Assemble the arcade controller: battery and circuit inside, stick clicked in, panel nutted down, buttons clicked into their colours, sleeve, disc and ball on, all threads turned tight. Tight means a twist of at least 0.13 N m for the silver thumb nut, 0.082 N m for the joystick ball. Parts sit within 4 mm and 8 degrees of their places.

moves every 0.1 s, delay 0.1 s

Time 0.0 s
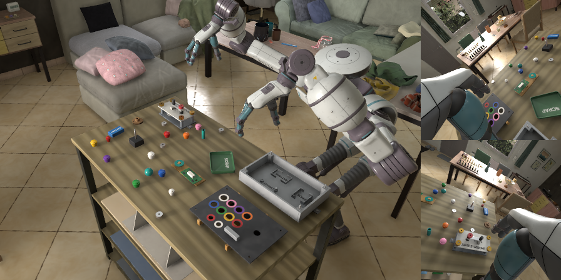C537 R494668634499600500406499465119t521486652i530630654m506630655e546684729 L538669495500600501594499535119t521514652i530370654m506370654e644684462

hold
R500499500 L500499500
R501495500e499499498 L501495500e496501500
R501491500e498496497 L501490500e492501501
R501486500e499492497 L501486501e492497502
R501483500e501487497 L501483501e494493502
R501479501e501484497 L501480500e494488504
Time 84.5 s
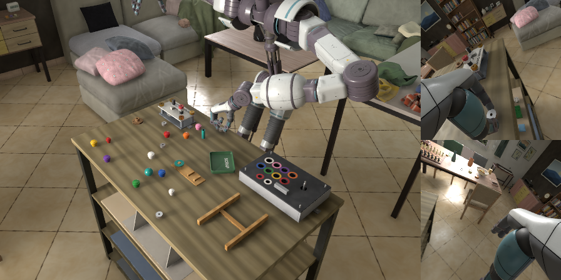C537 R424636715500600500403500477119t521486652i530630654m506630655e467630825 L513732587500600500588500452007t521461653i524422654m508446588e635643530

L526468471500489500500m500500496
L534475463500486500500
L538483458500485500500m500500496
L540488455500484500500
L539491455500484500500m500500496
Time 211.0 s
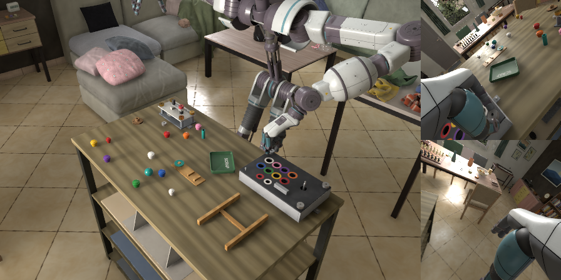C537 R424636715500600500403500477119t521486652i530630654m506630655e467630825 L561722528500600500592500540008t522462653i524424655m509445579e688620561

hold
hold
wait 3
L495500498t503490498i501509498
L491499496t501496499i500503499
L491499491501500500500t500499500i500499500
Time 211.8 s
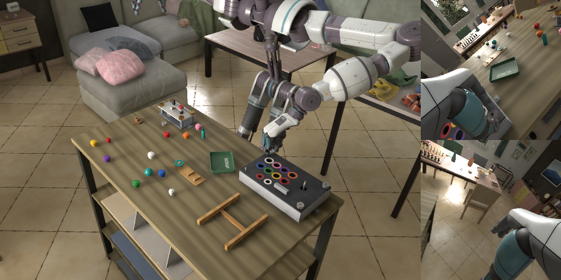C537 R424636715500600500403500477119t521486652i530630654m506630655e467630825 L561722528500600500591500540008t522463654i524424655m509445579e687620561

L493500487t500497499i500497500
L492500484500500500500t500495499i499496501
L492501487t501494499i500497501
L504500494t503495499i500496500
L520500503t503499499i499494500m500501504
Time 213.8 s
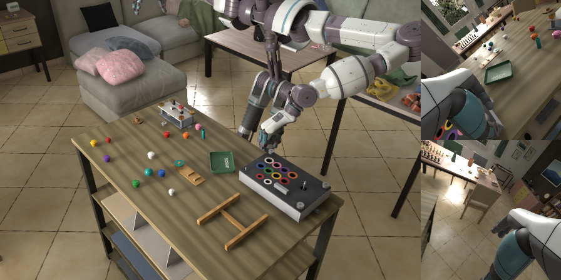C537 R424636715500600500403500477119t521486652i530630654m506630655e467630825 L557722533500600500592500540016t522469653i523419654m509446593e684623558

L506499490i500497501
L515498490t499499500i500498500e509495509
L514499488t495499500
L507500485
L501502483t493496499
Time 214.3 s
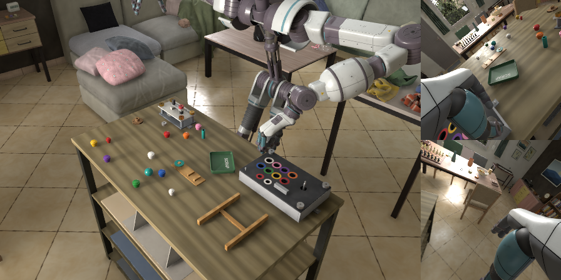C537 R424636716500600499403500477119t521486652i530630654m506630655e467630825 L559721528500600500591500541020t525472654i523416655m509446593e686622560

L495502484
L494500487t497493498
L506499495t500493498
L522499504
L530500511t502498500
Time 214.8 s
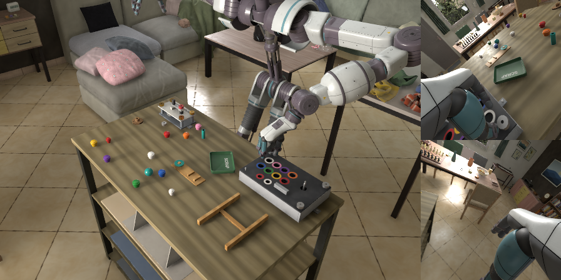C537 R423636715500600500403500477119t521486652i530630654m506630655e467630825 L559722522500600501592499540015t518466652i523416655m509446593e687621560

L526500514t503502501
L510501512t503503501
L494501509
L487501509
L488500512i500503500
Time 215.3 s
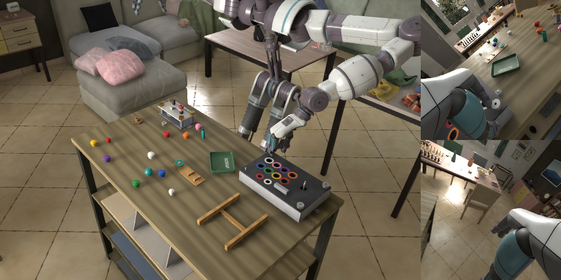C537 R424636715500600500403500477119t521486652i530630654m506630655e467630825 L566722527500600500591500541018t521468653i522413655m509446593e689618564

L494500515
L498499516i501505499
L504500515i501506499
L505501512i501508499
L494501505i501508499
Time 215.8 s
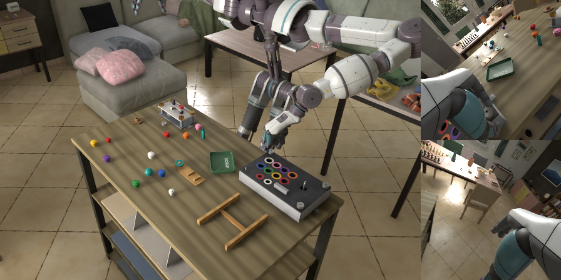C537 R424636715500600500403500477119t521486652i530630654m506630655e467630825 L564721534500600500592500540019t521468653i523412655m509446593e690617564

L481501498i500508499
L480500496i500504499
Li500498500
Li500496500
L501500501
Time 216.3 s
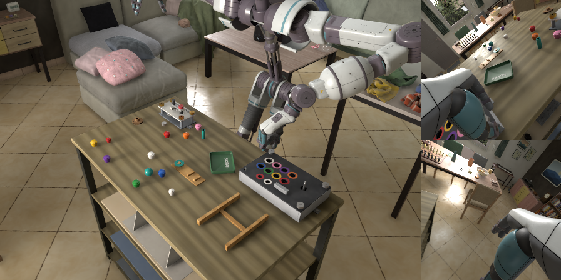C537 R423636715500600500403500477119t521486652i530630654m506630655e467630825 L558722534500600500592500540015t521468653i523419654m509446593e687621560

hold
hold
L490500494
L482500489
L490500488
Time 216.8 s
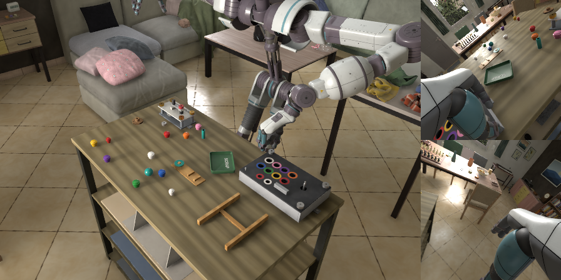C537 R424636715500600500403500477119t521486652i530630654m506630655e467630825 L557722533500600500592500540017t521468653i523416654m509446593e685624558

L505500489
L514500490
L514500488t495500500
L509500485t492500500
L502501483t492497500
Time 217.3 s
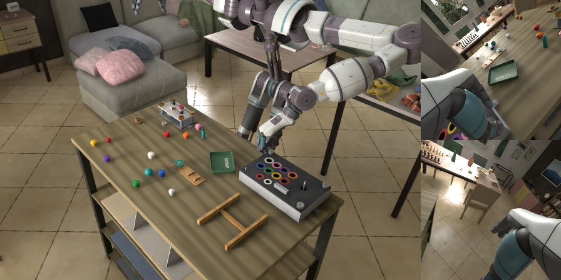C537 R424636716500600499403500477119t521486652i530630654m506630655e467630825 L559721528500600500591500541020t525471654i523416654m509446593e686622559

L495501483t494495499
L494501486
L506499495t499494499e504499504
L522499504t501495499e513489515
L530498511t502499500
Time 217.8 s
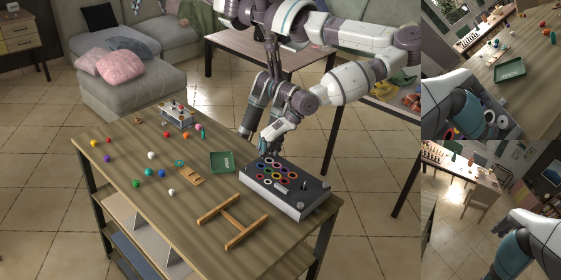C537 R423636715500600500403500477119t521486652i530630654m506630655e467630825 L559722522500600501592499540016t518467653i523416654m509446593e687621560

L526500514t503501500
L510501512t503502501
L494501509
L486501509t501501500i500501500
L488501512
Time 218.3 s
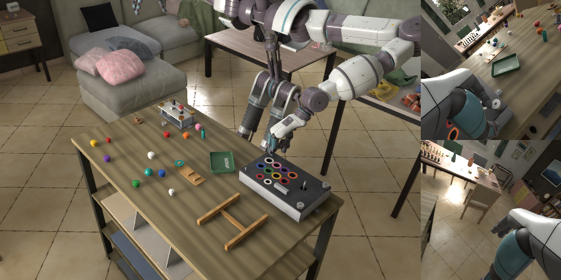C537 R424636715500600500403500477119t521486652i530630654m506630655e467630825 L566722527500600500591500541018t521468653i522413655m509446593e690618564

L494500515i500504500
L499499516
L504500515i501506500
L505501512i501508499
L493501505i501509499
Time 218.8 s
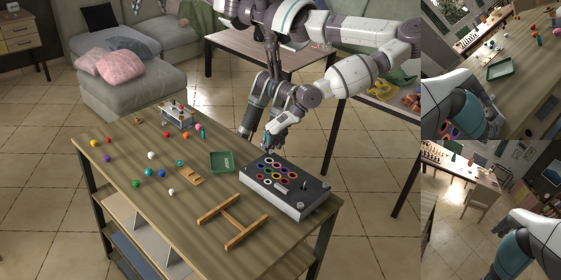C537 R424636715500600500403500477119t521486652i530630654m506630655e467630825 L564722534500600500592500540020t521468653i522410656m509446593e690618564

L479501497i500509498
L471500490i500504499
L474500487i500498500
L489499488
L506500491i499496500
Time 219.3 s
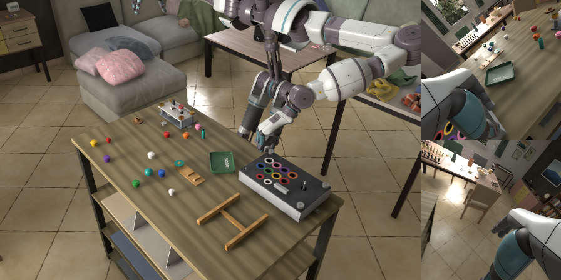C537 R424636715500600500403500477119t521486652i530630654m506630655e467630825 L554722531500600501592499540016t522469653i523418654m509446593e684625557

L515499491
L514500488i500499500
L508500484t494499500
L501501483t493498500
L495501484t494495499
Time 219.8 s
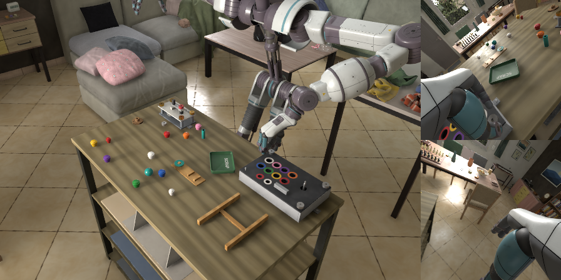C537 R424636716500600500403500477119t521486652i530630654m506630655e467630825 L559721526500600500591500541022t523473654i523416654m509446593e686622559

L494501487t496493499
L506501495t499493499e504500504
L522500503t501495499
L530500511t503499500
L527499514t503502500
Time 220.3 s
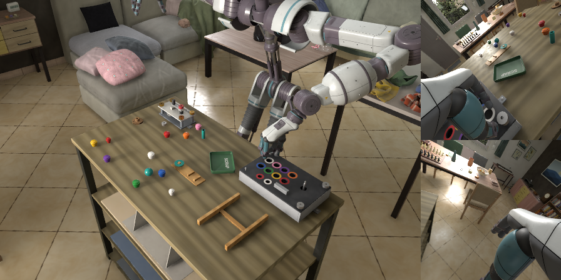C537 R423636715500600500403500477119t521486652i530630654m506630655e467630825 L563722523500600500592500540015t518466653i523416654m509446593e688620562

L510500513
L494500509
L486501509
L487501512
L494500515
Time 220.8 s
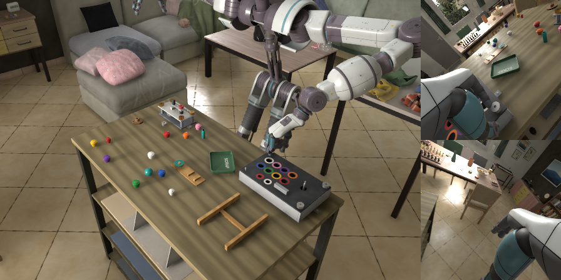C537 R424636715500600500403500477119t521486652i530630654m506630655e467630825 L565722528500600500591500541018t521468653i522413655m509446593e689619563

L499499516i501504500
L504500514i501506500
L505500512
L494501506i501509499
L484501498i500510498
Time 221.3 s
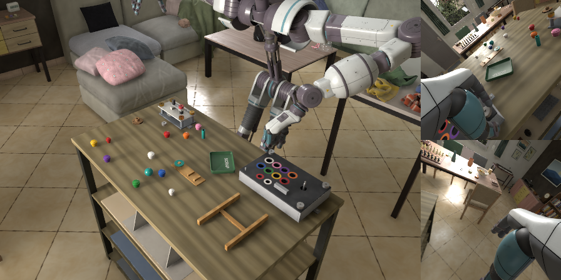C537 R424636715500600500403500477119t521486652i530630654m506630655e467630825 L564721535500600500592500540019t521468653i523412656m509446593e690618564

L486501486i500507498
L498501478i500499500
L504500483i500496501
Li499496501
hold
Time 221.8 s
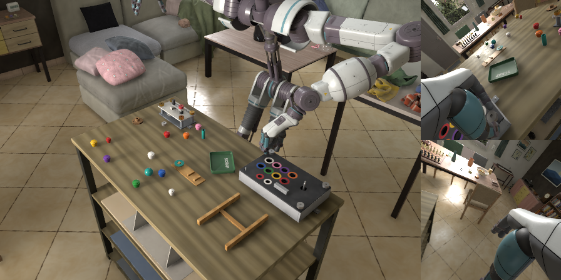C537 R424636715500600500403500477119t521486652i530630654m506630655e467630825 L561722528500600500592500540016t521468653i523417655m509446593e687620561

hold
Li500499500
hold
Lt500499501i500503500
L500501500t501496501i501506500
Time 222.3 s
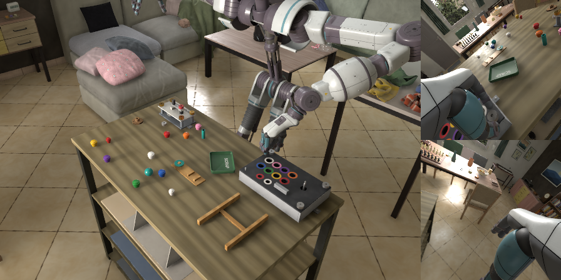C537 R424636715500600500403500477119t521486652i530630654m506630655e467630825 L561722529500600500592500540017t521468653i523416655m509446593e687620561

hold
Lt501494500i501506500
L500500500500501500500t500494500i500505500
Lt500499500i500501500
Lt501488496i502511496m500500498
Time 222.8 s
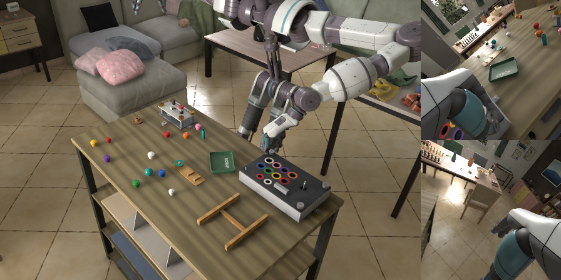C537 R424636715500600500403500477119t521486652i530630654m506630655e467630825 L561722529500600500592500540009t521463654i523423656m509446593e687620561

L500501500500501500500t502477492i504522492m500501496
L500501500500503500500t503469489i505530488
L500500500500507500500i505529488m500500496e501502500
L500500500500510500500m500500496
L500500500500514500500m500500496
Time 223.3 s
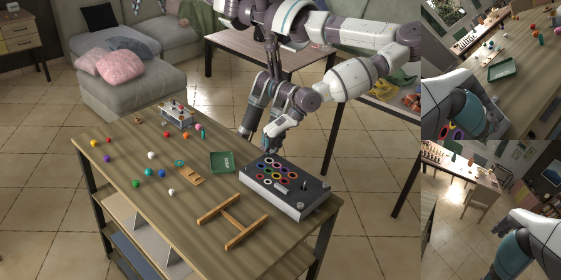C537 R424636715500600500403500477119t521486652i530630654m506630655e467630825 L561722528500600500594500534006t521461653i526424655m509446588e687621561

L499500501500516500500m500500496
L499500501501518500500
L499500501501518500500t507471489m500500496
L500500501500519500500
L500500501500519500500t507471489i499528488m500499497
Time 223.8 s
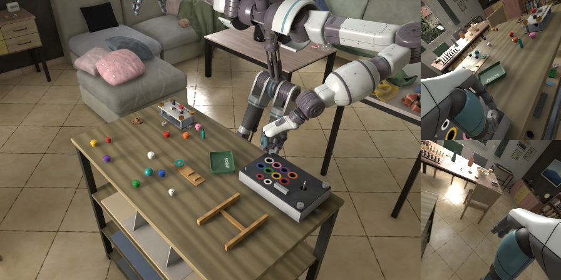C537 R424636715500600500403500477119t521486652i530630654m506630655e467630825 L561722528500600500600500507005t520461653i530425655m509446582e686622559

L500500501500519500500
L499500502501519499500
L499499503501519499500t507471489i494529487m500499498
L499499500500517500500
L498499498500511500500t511471489i495525488m500499499
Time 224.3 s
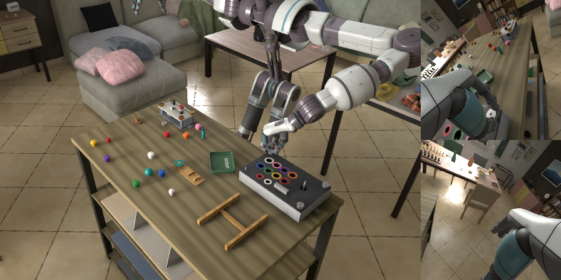C537 R424636715500600500403500477119t521486652i530630654m506630655e467630825 L562722530500600501597500475003t519460653i530428654m509445579e683626556

Lt512470489i501524490
L498499494500501500500
hold
Lt502471489i505524490
hold
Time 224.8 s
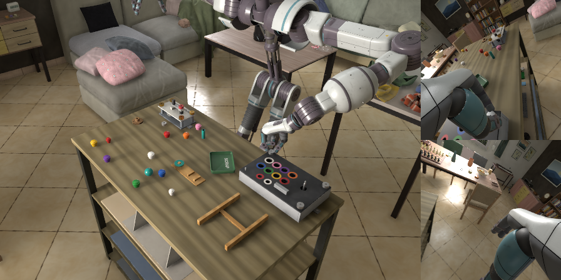C537 R424636715500600500403500477119t521486652i530630654m506630655e467630825 L561722530500600501595501467003t530459653i524427654m509444578e682627555

L500500500500500500500t497473489
Li502526488
hold
hold
hold
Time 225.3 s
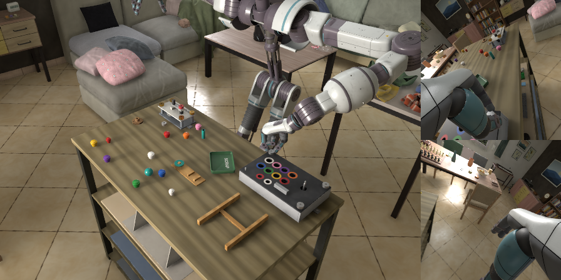C537 R424636715500600500403500477119t521486652i530630654m506630655e467630825 L561723530500600502594501467003t529459653i524427654m509444578e682627555

Lt497474490i505525490
L500500500500500500500
hold
Lt497472490i499522490
hold
